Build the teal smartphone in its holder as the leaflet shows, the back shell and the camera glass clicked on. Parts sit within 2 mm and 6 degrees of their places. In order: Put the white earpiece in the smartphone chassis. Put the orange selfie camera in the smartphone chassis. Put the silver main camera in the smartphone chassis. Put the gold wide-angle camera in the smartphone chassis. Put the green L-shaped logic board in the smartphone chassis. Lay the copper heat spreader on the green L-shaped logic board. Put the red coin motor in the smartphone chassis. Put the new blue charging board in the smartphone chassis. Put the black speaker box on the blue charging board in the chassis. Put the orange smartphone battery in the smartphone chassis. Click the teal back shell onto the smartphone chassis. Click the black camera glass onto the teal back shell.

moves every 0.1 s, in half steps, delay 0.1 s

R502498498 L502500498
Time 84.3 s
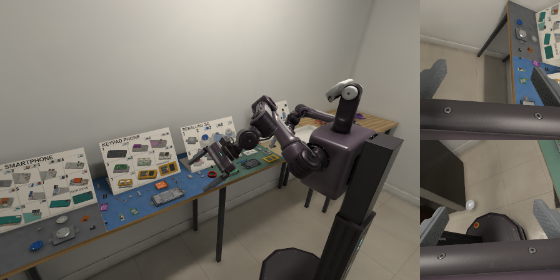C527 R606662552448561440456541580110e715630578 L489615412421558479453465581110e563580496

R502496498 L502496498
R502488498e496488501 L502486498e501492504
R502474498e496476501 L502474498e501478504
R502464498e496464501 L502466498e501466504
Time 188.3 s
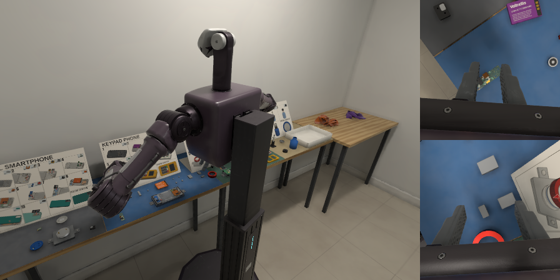C527 R491697549459591491478500597063e585598571 L384699458461592500498499600026e426615383

L421498435498450500500
L431502444498460500500e503518516
L442506452500470500500e501514514
L459518467500478502500
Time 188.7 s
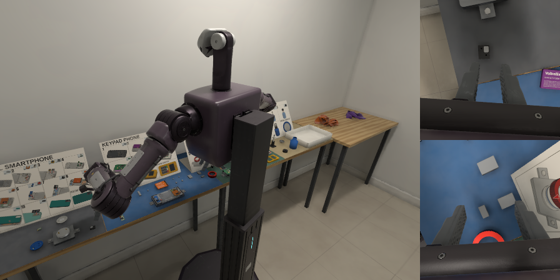C527 R491697549459591491478500597063e585598571 L369700445464592488467499594026e427618385

L476528480498484502500
L490528490498492500500
L499520496500498500500
L504510499
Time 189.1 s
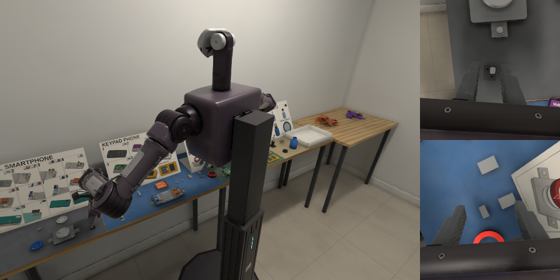C527 R491697549459591491478500597063e585598571 L365706443465592484460500591026e427620387

hold
L502500500
hold
hold
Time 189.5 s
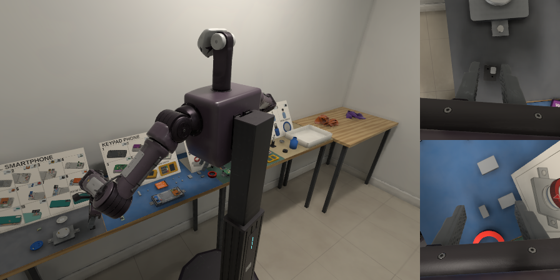C527 R491697549459591491478500597063e586598571 L365707443464592485460500592026e427620387

L500508500
L500518500
L500518500
L500514500
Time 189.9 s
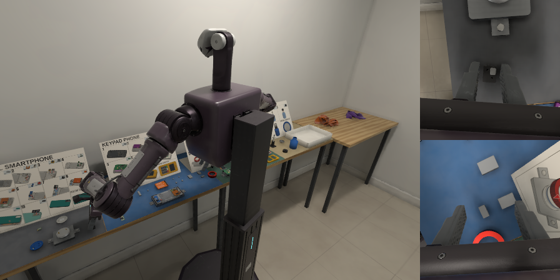C527 R491697549459591491478500597063e585598571 L365710443464592485460500592026e427621388

L500508500
L502504500500498502497
hold
L504500497500500500500
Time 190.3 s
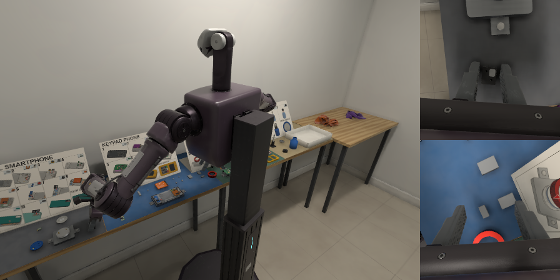C527 R491697549459591491478500597063e585598571 L365712443464592484459500591026e427621388

hold
L500498500500500500497
L500498500
L502498500500500500497
